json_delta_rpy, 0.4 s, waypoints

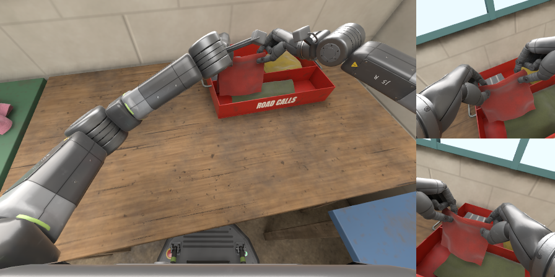R 638 -168 947, 21 51 -83, 93 16 33, 0, tips 16 41 122, 16 56 124, 7 45 62, -10 43 56, -22 42 51. L 622 -72 947, 37 -35 -86, -93 -16 -33, 0, tips 13 -41 123, 16 -55 124, 7 -45 63, -10 -43 56, -22 -42 51. Base. Head 0 52. Camera 123 -2 1290, 52 0 -85, 0 -100 0

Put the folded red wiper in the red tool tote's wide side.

{"right": {"position": {"x": 94.1, "y": 18.1, "z": -66.4}, "rotation": {"roll": 1.9, "pitch": 2.6, "yaw": -6.7}, "grip": 0.01, "thumb": {"thumb_x": 0.8, "thumb_y": 14.7, "thumb_z": -6.0}, "index": {"index_x": 2.9, "index_y": -16.0, "index_z": -7.0}, "middle": {"middle_x": 0.0, "middle_y": 0.1, "middle_z": 0.0}, "ring": {"ring_x": 0.0, "ring_y": -0.4, "ring_z": 0.0}, "little": {"little_x": 0.4, "little_y": 0.0, "little_z": 0.0}}, "left": {"position": {"x": 96.4, "y": 17.5, "z": -65.8}, "rotation": {"roll": 3.6, "pitch": 7.2, "yaw": -0.5}, "thumb": {"thumb_x": 3.2, "thumb_y": -16.7, "thumb_z": -6.9}, "index": {"index_x": 2.8, "index_y": 17.4, "index_z": -7.6}, "middle": {"middle_x": -0.1, "middle_y": 0.2, "middle_z": 0.7}, "ring": {"ring_x": -0.1, "ring_y": -0.3, "ring_z": -0.2}, "little": {"little_x": 0.6, "little_y": 0.9, "little_z": 0.7}}, "base": {"forward": -0.1, "left": -0.1, "turn_left": 0.0}}
